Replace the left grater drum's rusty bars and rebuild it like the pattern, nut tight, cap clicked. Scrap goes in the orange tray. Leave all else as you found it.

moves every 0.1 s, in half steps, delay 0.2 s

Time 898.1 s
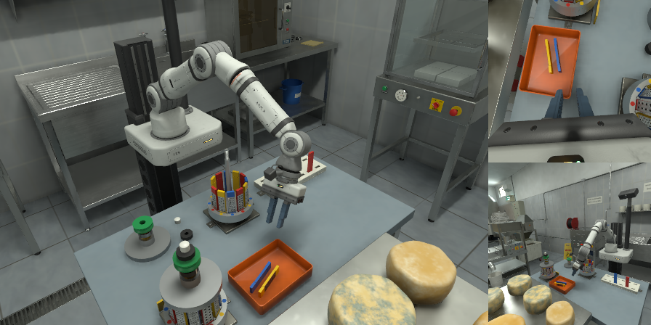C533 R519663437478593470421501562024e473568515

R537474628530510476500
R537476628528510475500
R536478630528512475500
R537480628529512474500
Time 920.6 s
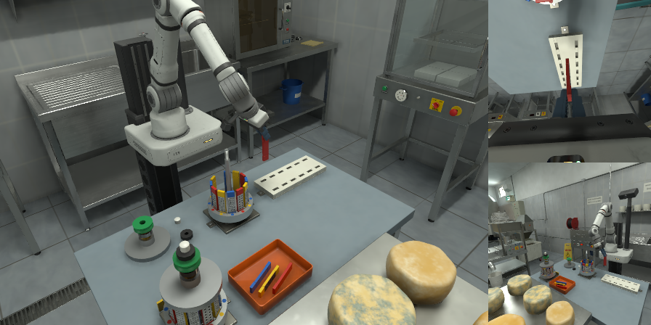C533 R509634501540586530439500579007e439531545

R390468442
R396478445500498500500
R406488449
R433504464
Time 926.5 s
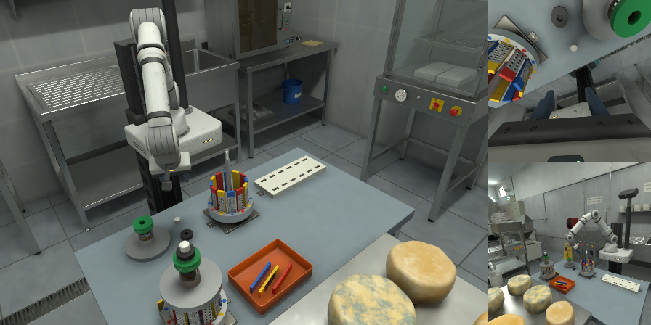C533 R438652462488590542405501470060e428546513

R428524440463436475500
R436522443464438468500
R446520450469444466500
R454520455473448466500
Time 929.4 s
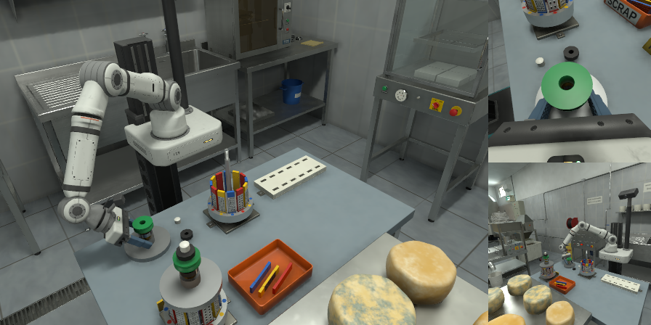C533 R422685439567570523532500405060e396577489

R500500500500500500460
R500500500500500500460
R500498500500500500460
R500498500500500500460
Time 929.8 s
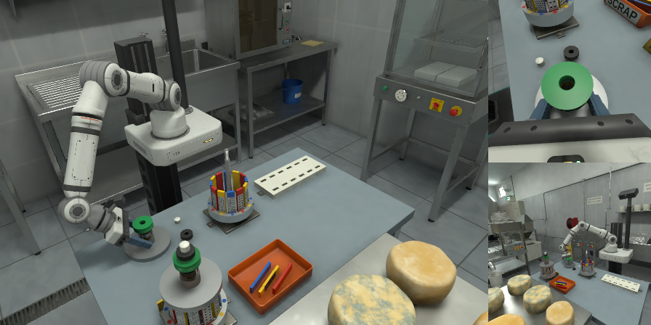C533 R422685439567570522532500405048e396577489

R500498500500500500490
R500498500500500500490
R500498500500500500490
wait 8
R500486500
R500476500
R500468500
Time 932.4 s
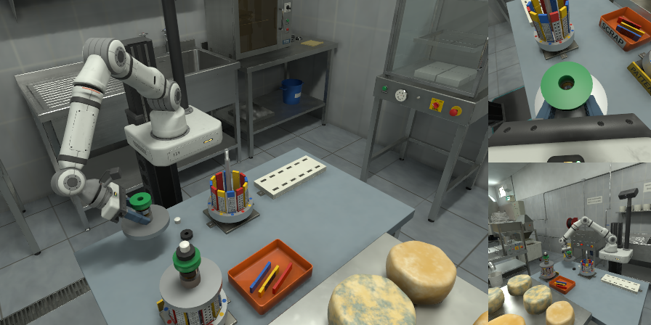C533 R426660441567571522532500405043e401560500

R556408532
R561412534
R567416536
R571420538
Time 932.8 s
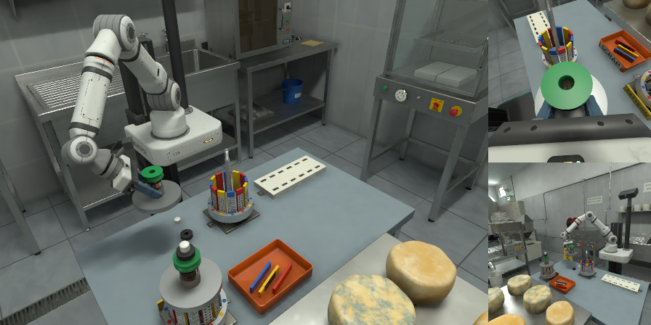C533 R439640448567571522531500405043e408547512

R572424539
R576430541
R582436543
R585442545
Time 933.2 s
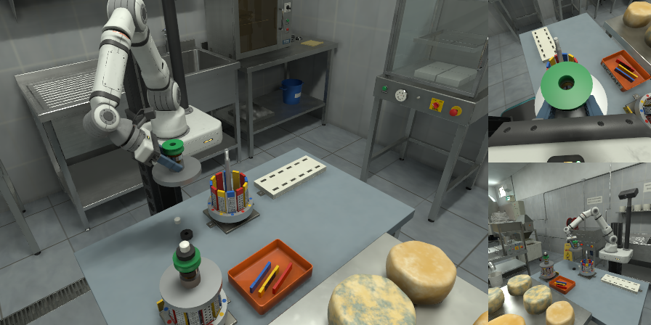C533 R455625456567571522532500405043e415538525

R584450546
R583462544
R580476542
R565492536
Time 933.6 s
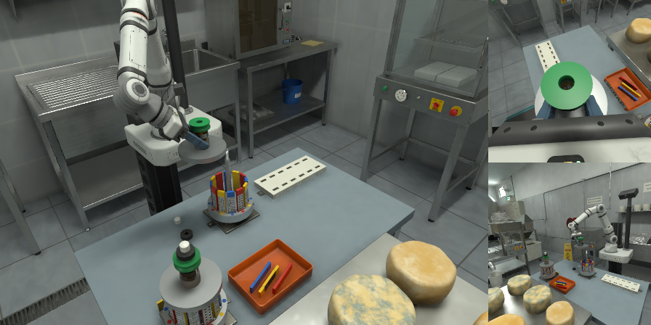C533 R473615466567571522532500405043e421532536

R548506526
R527518514
R513524506
R503516503
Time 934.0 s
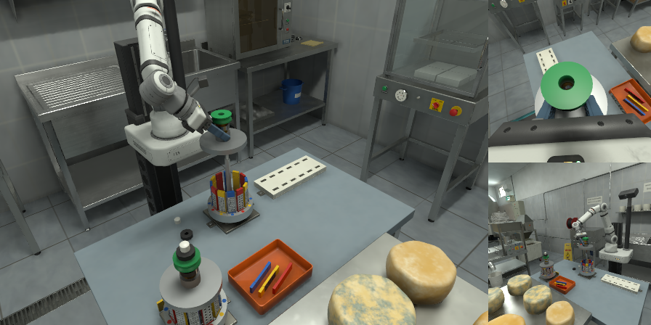C533 R485616472567571522532500405043e425531539

hold
R497496501
hold
hold
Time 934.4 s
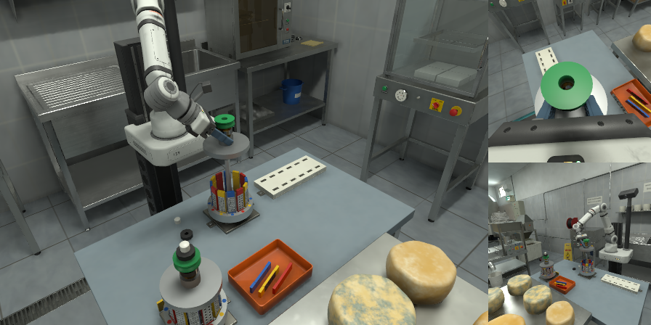C533 R485619472567570522532500405043e425532538

R498504499
R497512501
R497518501
R498518499
R498518499
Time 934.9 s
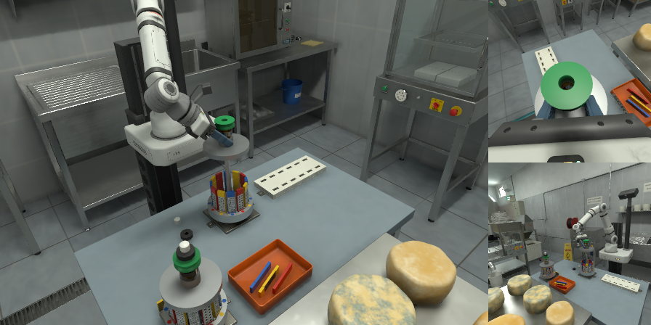C533 R485621472567570522532500405043e426532537

R498518499
R497518501
R499518502
R499520502
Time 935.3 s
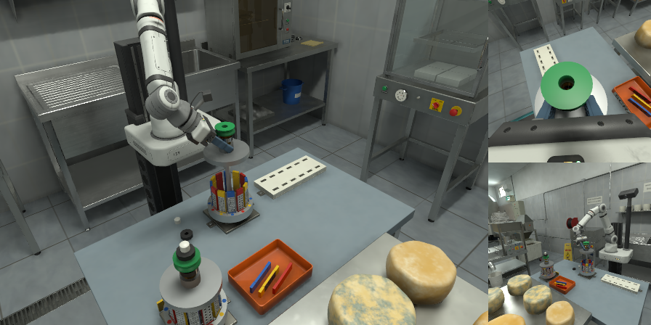C533 R485626472567570522532500405043e426533534

R497524501
R497526501
R498528499
R500538500500500500500
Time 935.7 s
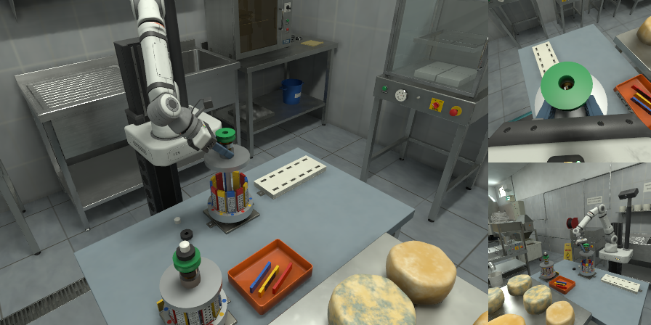C533 R485632472567570522532500405043e427535531

R498548499
R498554499
R498550499
R500540500
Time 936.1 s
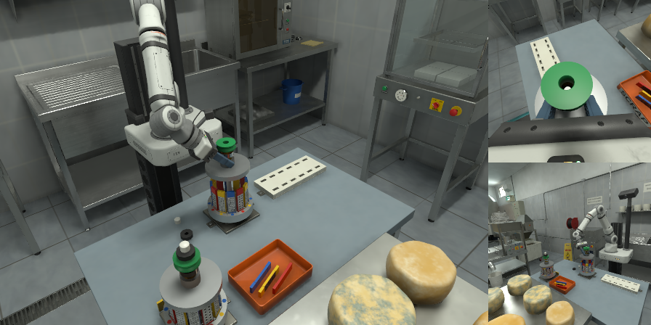C533 R485640472567570523532500405043e428537527

R500530500
R498522499
R498518499
R498510499
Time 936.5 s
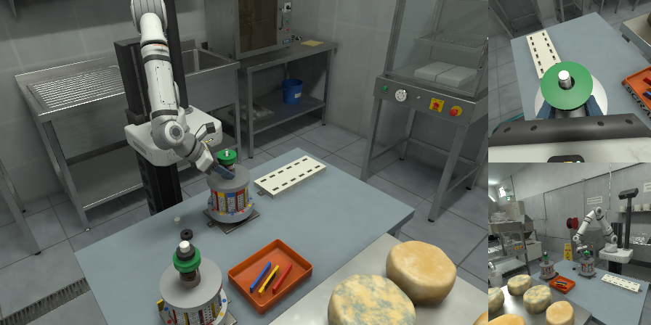C533 R485650472567570523532500405043e430541520

hold
hold
R498496499
hold
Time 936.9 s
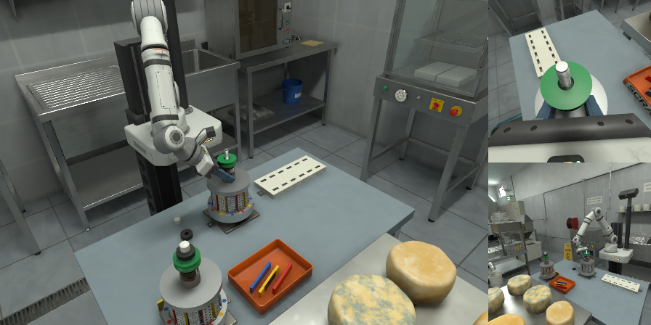C533 R485652472567570523532500405043e430542520

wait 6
R500500500500500500517
hold
hold
R499500502
hold
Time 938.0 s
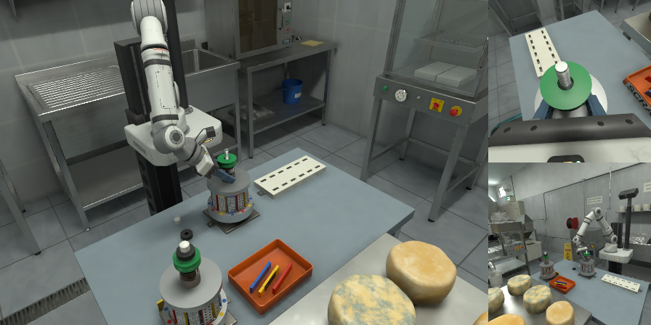C533 R485652472567570523532500405054e430542520

hold
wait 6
R479480493
R456458485499502502500
R441444480498506504500
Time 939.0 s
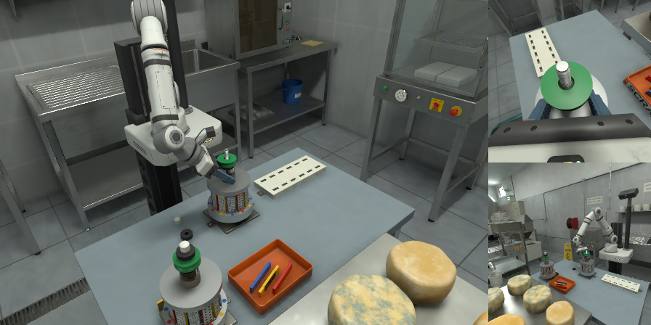C533 R485652472567570523532500405060e429541520

R441444476498514510496
R446464465497536523500
R448492455497556536500
R449522449500564544500
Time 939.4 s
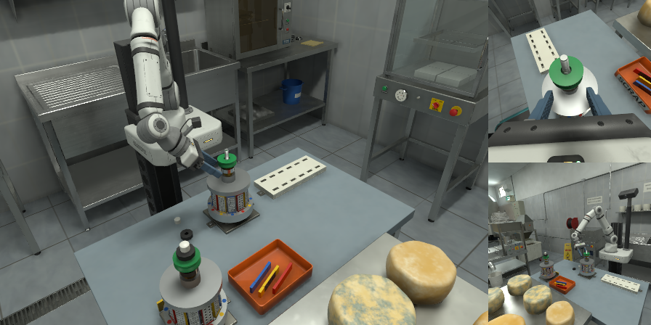C533 R473641467565574516523500403057e423535529

R448544444502566545500
R451564448507564543500
R453578453511562540500
R458592457516560538500
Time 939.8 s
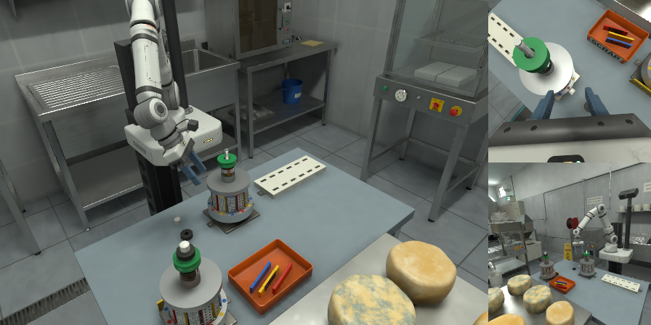C533 R461646456541591491476501403056e424535531

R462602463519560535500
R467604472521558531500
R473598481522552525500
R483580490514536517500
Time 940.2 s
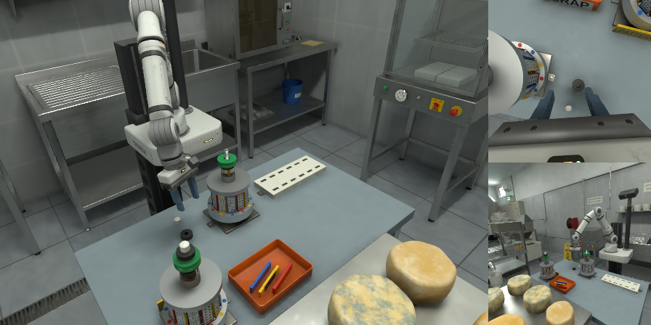C533 R453666447511599492437501423056e430545515

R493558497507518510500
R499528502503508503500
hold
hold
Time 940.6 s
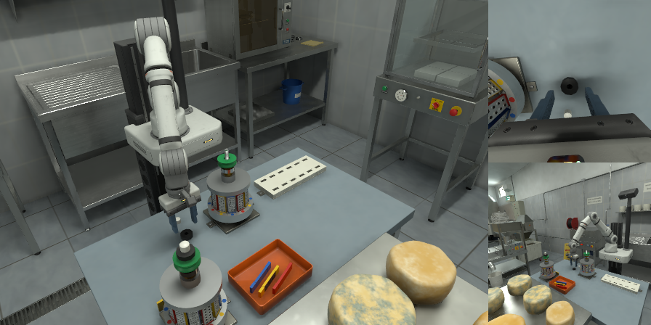C533 R450682446500600500421500439056e434554506

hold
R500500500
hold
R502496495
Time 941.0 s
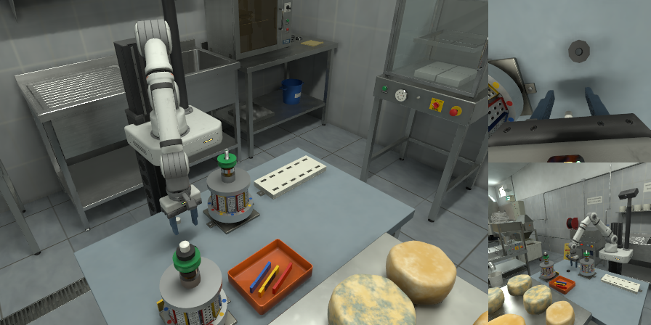C533 R450682446500600500421500439056e434554506

R505490485
R507492479
R505502485
R501508492
